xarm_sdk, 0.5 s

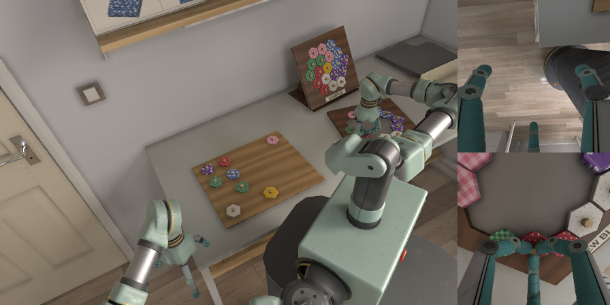R 225 -627 825, 0 1 -100, -76 65 1, 8, tips 0 -12 132, 10 6 132, -10 6 132. L 375 252 959, 0 0 -100, 0 -100 0, 142, tips 0 82 147, 71 -41 147, -71 -41 147. Base. Camera -57 435 1781, 51 -50 -70, -78 -61 -14
right.set_servo_cartesian([224.9, -626.9, 825.1, 179.6, 0.1, -130.2])
right.set_gripper_position(46)
right.move_thumb(0.0, -11.8, 131.8)
right.move_index(10.2, 5.6, 131.7)
right.move_middle(-10.5, 6.0, 132.1)
left.set_servo_cartesian([375.2, 251.6, 958.9, 180.0, 0.1, 0.0])
left.set_gripper_position(850)
left.move_thumb(0.0, 82.0, 146.6)
left.move_index(71.1, -41.0, 146.5)
left.move_middle(-71.1, -41.0, 146.5)
base.move(0.0, 0.0, 0.0)

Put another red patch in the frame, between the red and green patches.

right.set_servo_cartesian([225.0, -624.6, 816.5, 179.7, 0.1, -130.3])
right.set_gripper_position(0)
right.move_thumb(0.0, -6.8, 128.8)
right.move_index(4.1, 1.8, 127.6)
right.move_middle(-3.4, 1.2, 127.1)
left.set_servo_cartesian([375.0, 251.5, 959.0, 179.9, 0.0, 0.0])
base.move(-0.1, -0.1, 0.0)
